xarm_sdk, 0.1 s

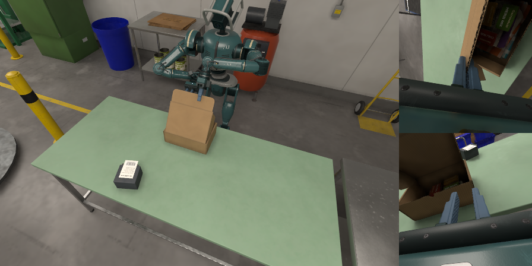R 364 -133 979, 98 -5 -21, -7 -99 -8, 26. L 553 36 1136, 55 0 -83, -83 0 -55, 2. Base. Camera 1429 353 1857, -64 -23 -74, -36 93 2
right.set_servo_cartesian([363.5, -133.2, 978.7, -158.5, -76.8, -24.8])
right.set_gripper_position(198)
left.set_servo_cartesian([552.8, 35.9, 1135.9, -146.5, -0.2, -90.2])
left.set_gripper_position(18)
base.move(0.0, 0.0, 0.0)

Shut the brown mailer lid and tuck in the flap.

left.set_servo_cartesian([548.2, 35.8, 1133.5, -143.0, -0.1, -90.2])
left.set_gripper_position(0)
